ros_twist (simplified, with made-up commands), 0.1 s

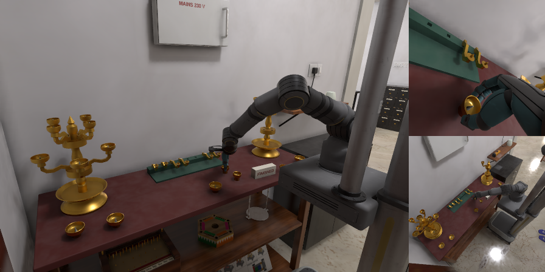R 454 219 31, 0 0 -100, 80 -60 0, 33, tips 13 15 105, 20 61 105, 5 61 106. Base. Camera -350 845 523, 80 -51 -32, -53 -85 1

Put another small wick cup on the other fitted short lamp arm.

twist: {linear: {x: 0.003, y: 0.001, z: 0.007}, angular: {x: 0.00, y: 0.00, z: 0.00}}
gripper: {position: 0.017}
thumb: {thumb_x: -0.010, thumb_y: -0.050, thumb_z: 0.020}
index: {index_x: 0.002, index_y: 0.027, index_z: 0.010}
middle: {middle_x: 0.000, middle_y: 0.014, middle_z: 0.008}
cmd_vel: {linear: {x: 0.000, y: 0.000}, angular: {z: 0.00}}
